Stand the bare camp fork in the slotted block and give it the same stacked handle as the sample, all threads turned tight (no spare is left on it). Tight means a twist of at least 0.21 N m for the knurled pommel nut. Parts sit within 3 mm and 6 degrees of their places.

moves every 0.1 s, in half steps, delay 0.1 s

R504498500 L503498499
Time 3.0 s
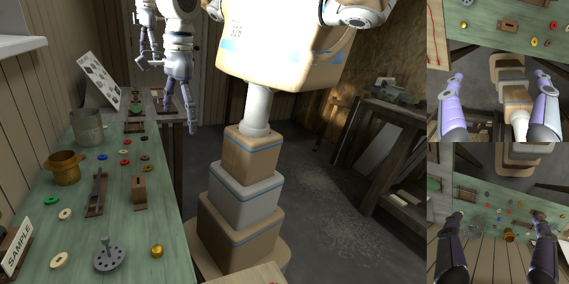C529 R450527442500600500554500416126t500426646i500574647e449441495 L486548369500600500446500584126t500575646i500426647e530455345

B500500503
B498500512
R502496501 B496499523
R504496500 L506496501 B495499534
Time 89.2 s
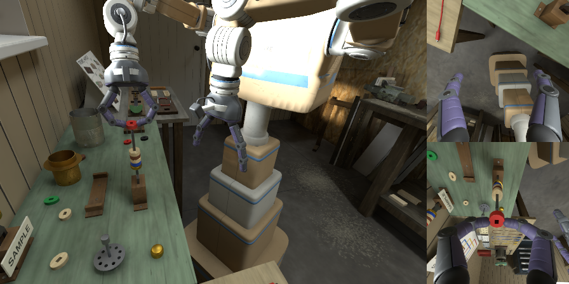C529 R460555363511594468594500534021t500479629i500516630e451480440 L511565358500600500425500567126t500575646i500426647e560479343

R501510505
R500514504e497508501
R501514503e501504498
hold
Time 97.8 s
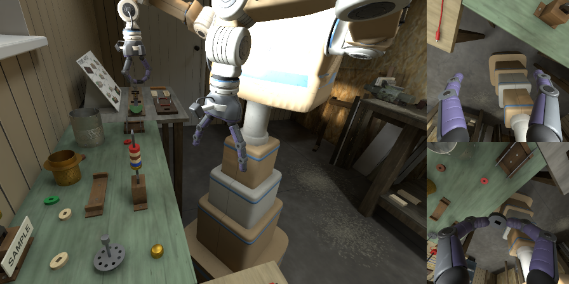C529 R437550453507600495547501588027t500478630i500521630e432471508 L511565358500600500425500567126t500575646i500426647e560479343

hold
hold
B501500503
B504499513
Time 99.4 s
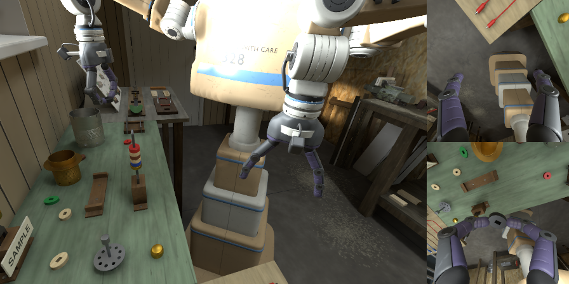C529 R435549389509600500505500600027t500478630i500521630e407470435 L542565334500600500404500529126t500575646i500426647e594479342

hold
hold
R513496494500490500500 B500500500
R523498483500478500500
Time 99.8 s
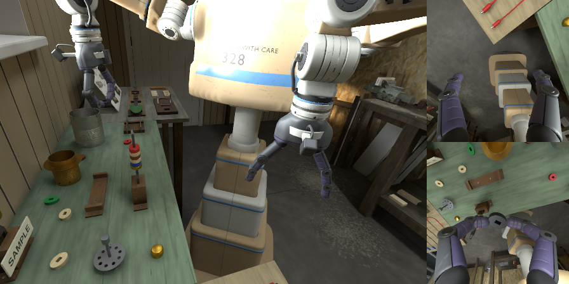C529 R436549383509600500501500600027t500478630i500521630e406470430 L545565333500600500403500525126t500575646i500426647e596479342

R532498477500470500500
R536498474500468500500
R536498477500466500500
R536498477498466499500
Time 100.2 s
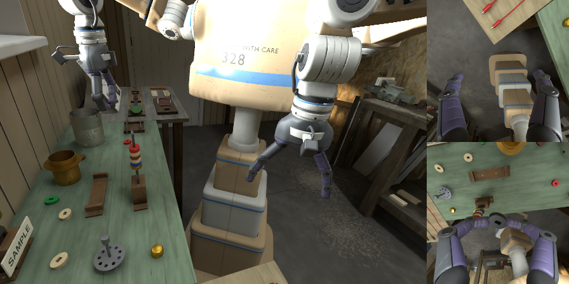C529 R440549379509600502485499599027t500478630i500521630e410467423 L546565333500600500403500525126t500575646i500426647e596479342

R535500476498466499500
R536500474498466499500
R536500474500466500500
R537498475500466500500
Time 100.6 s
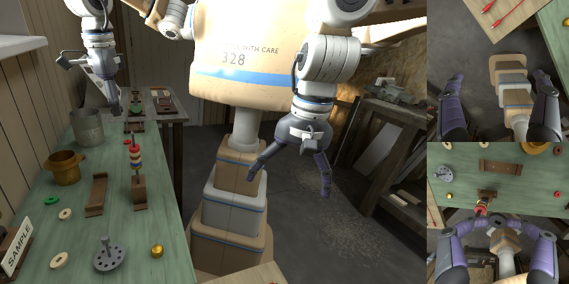C529 R448550373508600504458500591027t500478630i500521630e415465414 L545565333500600500403500525126t500575646i500426647e595479342

R537500475498464499500
R535502476498466499500e535490463
R533510479499468502500
R529516482499470502500
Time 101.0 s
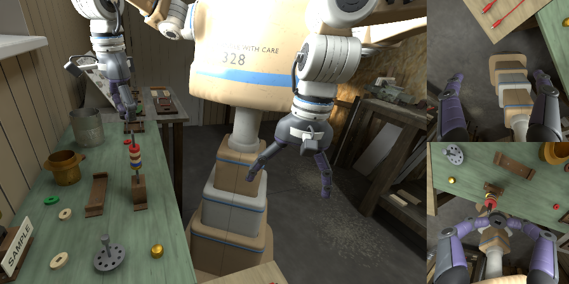C529 R456551367507600506436500577027t500478630i500521630e422463406 L545565333500600500403500525126t500575646i500426647e595479342

R519516488498480499500
R508514498
R503508502t500506497
hold
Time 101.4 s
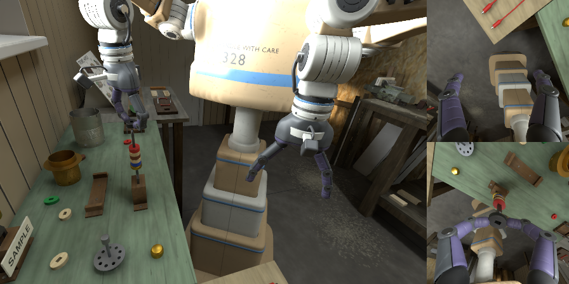C529 R459554364506600507425500567027t500478630i500521630e426464401 L546565333500600500403500525126t500575646i500426647e595479342

hold
hold
hold
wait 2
R500504504500496500500
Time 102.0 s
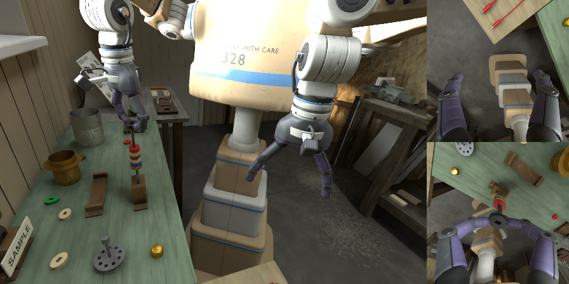C529 R459555364506600506426500567026t500478630i500521630e425464401 L546565333500600500403500525126t500575646i500426647e595479342

R499510506502494501500
R500514507
R502514504
hold
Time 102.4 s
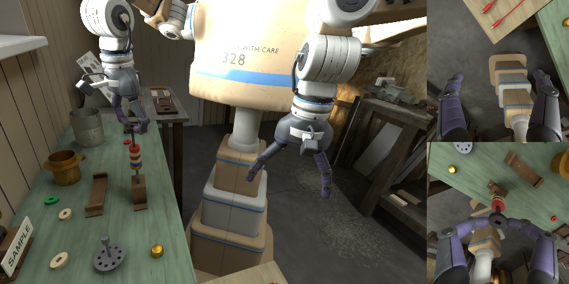C529 R459558365505600507424499565026t500478630i500521630e425466400 L546565333500600500403500525126t500575646i500426647e595479342

hold
hold
R501506503
R502520501
R502534501
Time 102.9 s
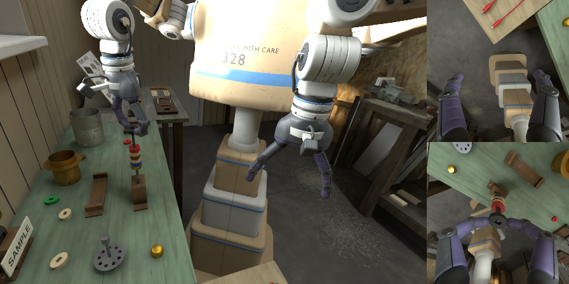C529 R459559365505600507424499565026t500478630i500521630e425467400 L546565333500600500403500525126t500575646i500426647e595479342

R502542501
R502536501
R501526503
R502512504
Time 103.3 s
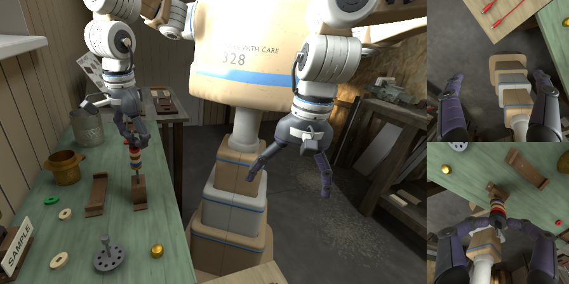C529 R459567365505600508424499565026t500478630i500521630e425472397 L545565333500600500403500525126t500575646i500426647e595479342

hold
hold
hold
Rt500504498i500494498
R502498501497500501500t500501499i500498499
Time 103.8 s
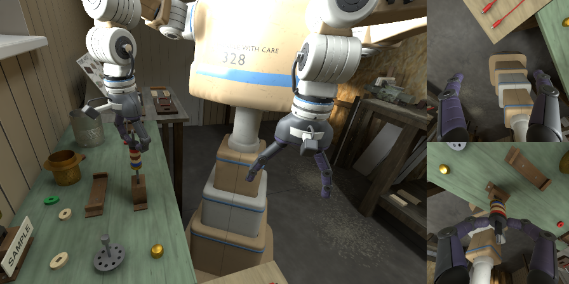C529 R459569365505600507424499565026t500479629i500522630e425473397 L546565333500600500403500525126t500575646i500426647e595479342

Rt500499500i500501500
R501494503499502502500t500497500i500503500
R501478503500504500500t500495500i500505500
R502458501501506498500t500489502i500510500
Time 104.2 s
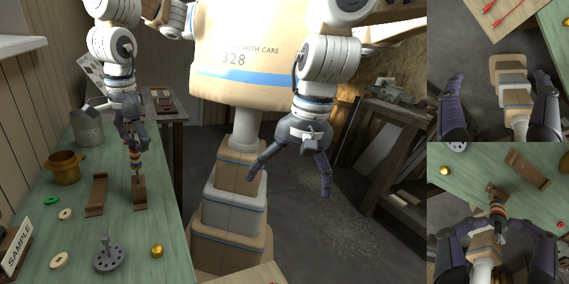C529 R459569365505600507424499565031t500476629i500524630e425473397 L545565333500600500403500525126t500575646i500426647e595479342

R498434499500512500500t500491502i500508500
R489430496499518502500t500495501i500505500
R469472487499522502500
R448528477499524502500t500501499
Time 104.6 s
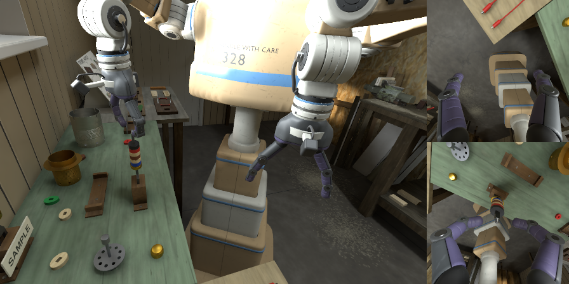C529 R457557364506600505431500573049t500467631i500532631e424467401 L546565333500600500403500525126t500575646i500426647e595479342

R436566470498524503500
R435578469497524505500
R435584472497524505500
R437582473495522504500e490572485
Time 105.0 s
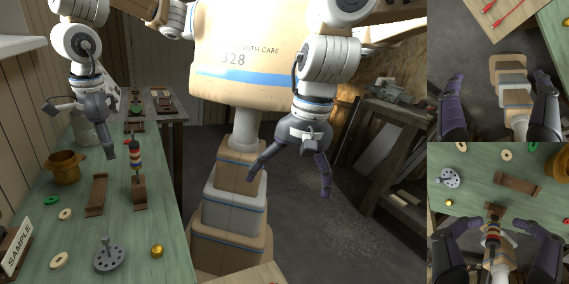C529 R443571357505600504445499584048t500468630i500532631e421475400 L545565333500600500403500525126t500575646i500426647e595479342

R437584473495522504500e492578486
R435584472497522505500
R437584473497520505500
R440584472496520507500e521576475
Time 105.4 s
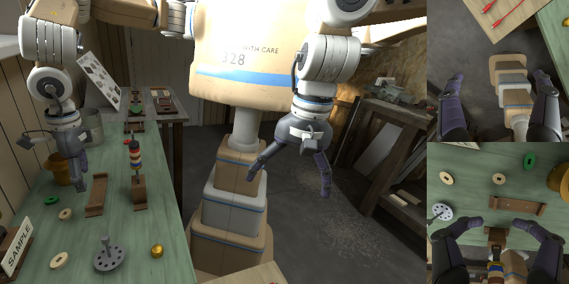C529 R429589351503600502460499591048t500468630i500532631e420489397 L545565333500600500403500525126t500575646i500426647e596479342

R447580476494518506500e523576476
R454578483495516504500e530574476
R469558489496510502500
R485538494498506503500
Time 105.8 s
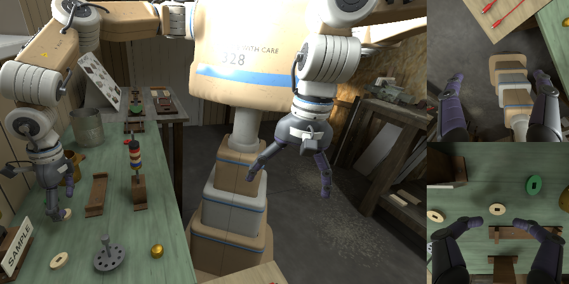C529 R418606346501600501472499596048t500468630i500532631e425504392 L545565333500600500403500525126t500575646i500426647e596479342

R495516497
hold
hold
R502496504
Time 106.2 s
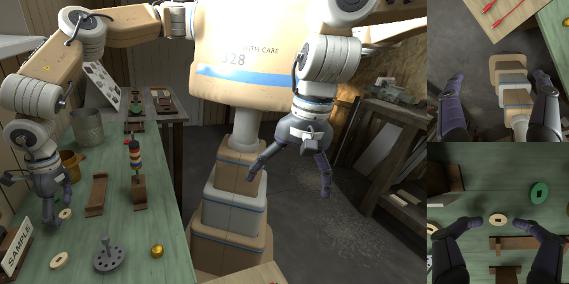C529 R417610345500600501473499596048t500468630i500532631e428509390 L545565333500600500403500525126t500575646i500426647e596479342

hold
hold
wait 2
R504496505
hold
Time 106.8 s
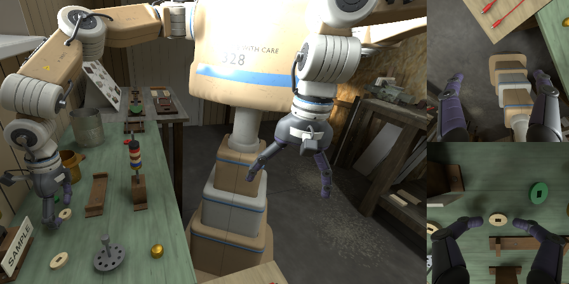C529 R417610345500600500473500596048t500468630i500532631e427508391 L545565333500600500403500525126t500575646i500426647e596479342

hold
hold
R505504503t500511500i500488500
R507512504
R507512504t500511500i500488500
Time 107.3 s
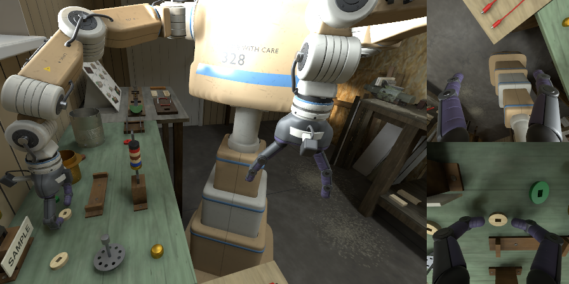C529 R417610345500600500473500596044t500470630i500530631e428509391 L545565333500600500403500525126t500575646i500426647e596479342

R502508504t500500499i500499499
R502506504t500501498i500497498
Rt500504497i500493496
Ri500492497
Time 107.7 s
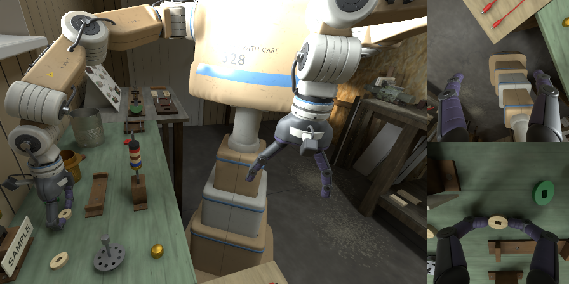C529 R417613345500600500473500596030t500477629i500523630e429511390 L545565333500600500403500525126t500575646i500426647e596479342

Rt500505499i500491497
hold
Rt500505499
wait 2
R509480508
R517460510500498500500
R525434512500496500500
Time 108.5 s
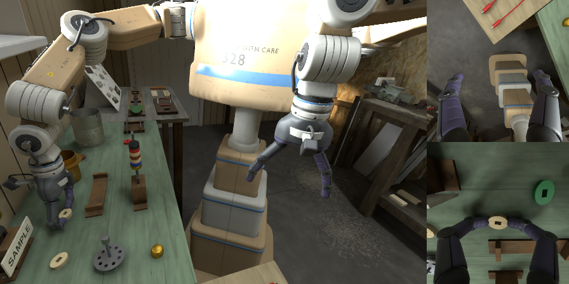C529 R418612345500600500473500596029t500477629i500523630e428510391 L545565333500600500403500525126t500575646i500426647e596479342

R534416513500496500500
R538402515500494500500
R539396516501494498500
R541396517503494499500
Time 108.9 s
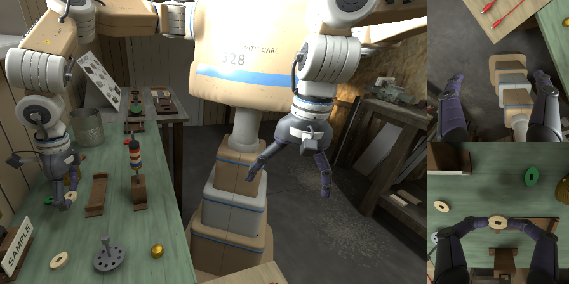C529 R424596348499600499470501595029t500477630i500522630e421498395 L545565333500600500403500525126t500575646i500426647e596479342

R544398516503492499500
R549398519503492499500
R555402525503492499500e509432508
R563414531503494499500e515432506
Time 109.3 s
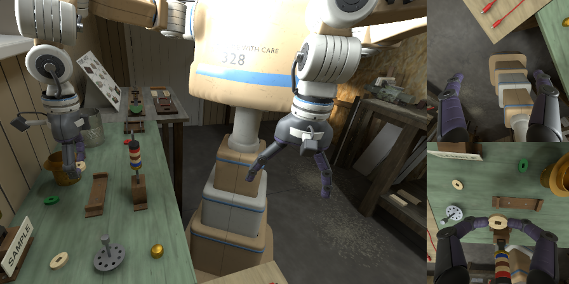C529 R432575351500600499465501594029t500477630i500522630e418485399 L545565333500600500403500525126t500575646i500426647e596479342

R571420536503494499500e520432505
R577432539503494499500e521442503
R582442542503492499500e527444502
R577458542503494499500e527458497
